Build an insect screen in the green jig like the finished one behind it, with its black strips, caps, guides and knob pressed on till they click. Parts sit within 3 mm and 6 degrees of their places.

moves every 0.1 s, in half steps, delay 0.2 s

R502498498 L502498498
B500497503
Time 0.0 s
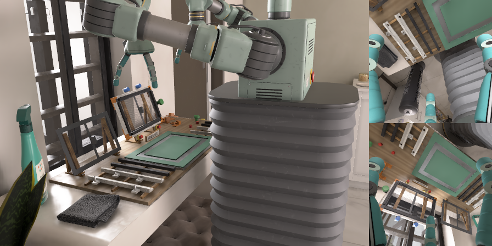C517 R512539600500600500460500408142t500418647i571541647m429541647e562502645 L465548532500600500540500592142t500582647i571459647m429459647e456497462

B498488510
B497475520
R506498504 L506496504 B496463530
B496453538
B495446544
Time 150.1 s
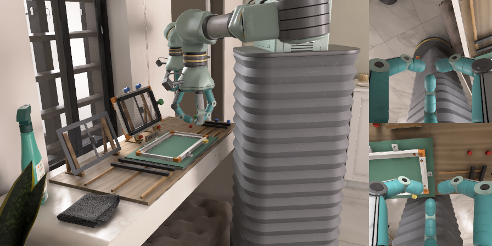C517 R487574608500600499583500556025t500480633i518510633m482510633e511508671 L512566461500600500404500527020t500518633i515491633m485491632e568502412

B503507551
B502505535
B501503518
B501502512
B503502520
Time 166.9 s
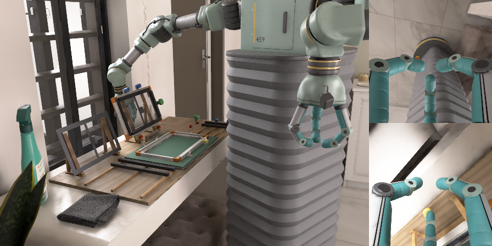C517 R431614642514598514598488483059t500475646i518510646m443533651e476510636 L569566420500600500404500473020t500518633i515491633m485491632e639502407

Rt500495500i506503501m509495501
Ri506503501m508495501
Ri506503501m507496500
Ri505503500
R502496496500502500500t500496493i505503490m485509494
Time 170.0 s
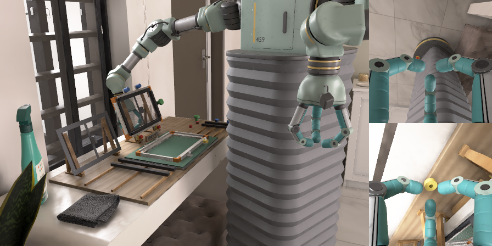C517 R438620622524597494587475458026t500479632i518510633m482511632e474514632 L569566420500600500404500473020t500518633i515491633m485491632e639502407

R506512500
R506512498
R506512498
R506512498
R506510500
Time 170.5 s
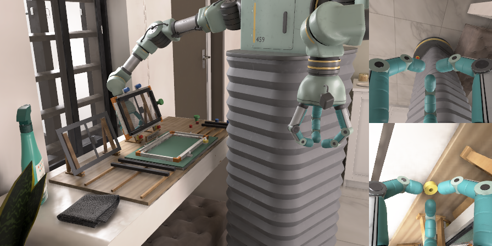C517 R439623622524597494587475458026t500479632i518510633m482511632e474516631 L569566420500600500404500473020t500518633i515491633m485491632e639502407

R504506500
R504502500
hold
hold
hold
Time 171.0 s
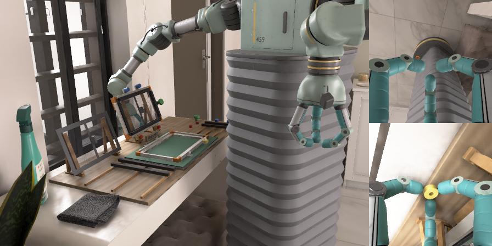C517 R439625622524597494587475458026t500479632i518510633m482511632e474517630 L569566420500600500404500473020t500518633i515491633m485491632e639502407

Rt500505500i496497500m504498500
hold
Rt500505500i496497500m504498500
Rt500501500i498499500m504498500
Rt500501499i497498498m503498499
Rt500504496i492496494m506496495
Rt500507495i489494492m509494493
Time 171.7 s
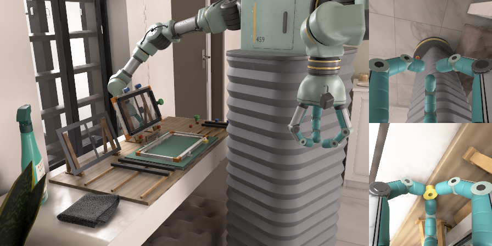C517 R439625621524597494587475458018t500483633i515508633m485509633e474517630 L569566420500600500404500473020t500518633i515491633m485491632e639502407

hold
Ri491495494
R502492500
R500486500i492495495
R498478502
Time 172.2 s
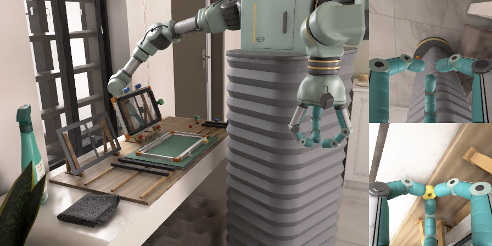C517 R439625622524597494587475458016t500484632i513508631m486508631e474517630 L569566420500600500404500473020t500518633i515491633m485491632e639502407

R494470502
R490462504500498502500
R486454504500496506500
R480450508500494508500
R478452508500494510500
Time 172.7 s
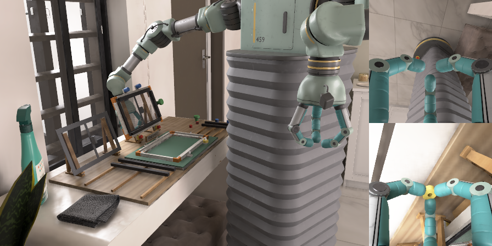C517 R438620622524597494588476458016t500484632i513508631m486508631e474513632 L569566420500600500404500473020t500518633i515491633m485491632e639502407

R484466506
Ri493494495m509495494
hold
hold
R500496500
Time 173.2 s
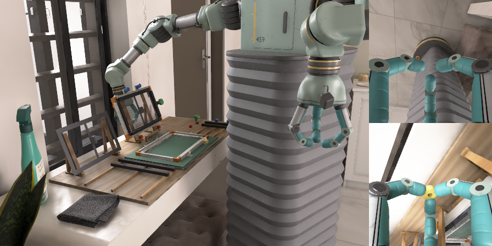C517 R434614623519598495590480461016t500484632i513508631m486508631e476510635 L569566420500600500404500473020t500518633i515491633m485491632e639502407

R492488496500498500500
R482480490500496500500
R466468483498492500500
R453460475498490500500
R439446463498484500500
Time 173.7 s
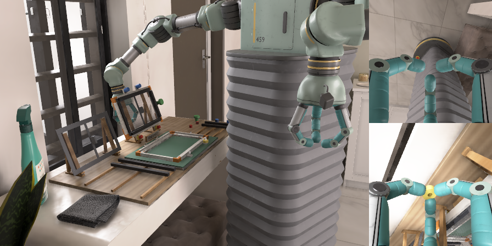C517 R432612623520598495590480462016t500483632i513507632m486508631e475509634 L569566420500600500404500473020t500518633i515491633m485491632e639502407

R433436451500480502500
R433426431502472504500
R438422415506466504500
R448420403508460504500e456466423
R458422395508458500500e460462413
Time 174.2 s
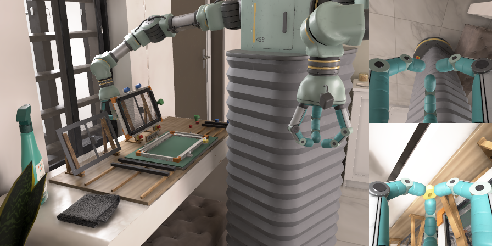C517 R420602615519598496594480472016t500483632i513507632m486508631e470508626 L569566420500600500404500473020t500518633i515491633m485491632e639502407

R470424391506456496500
R482426386504456492500
R500430386500456488500
R522438386498456486500
R550450391496456490500
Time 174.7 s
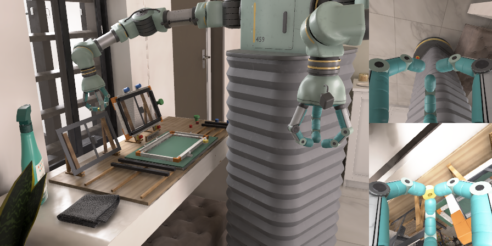C517 R411586592520598507598479503016t500483632i513507632m486508631e461500607 L569566420500600500404500473020t500518633i515491633m485491632e639501407

R576462396496458494500
R598474406498460500500
R614484416500462504500
R622496425500462506500
R629504435500462504500i493494496m508494494
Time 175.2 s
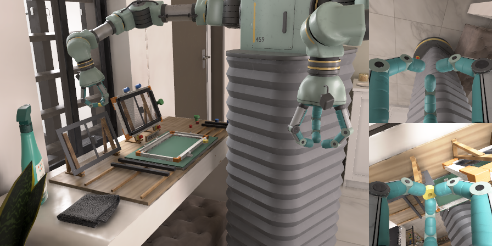C517 R421577572523597512592475530016t500483632i513507632m486508631e460493604 L569566420500600500404500473020t500518633i515491633m485491632e639501407

R631512443500462504500
R633520449500462502500
R635526457500462500500
R635534463500460498500e491510468
R633538469500460498500
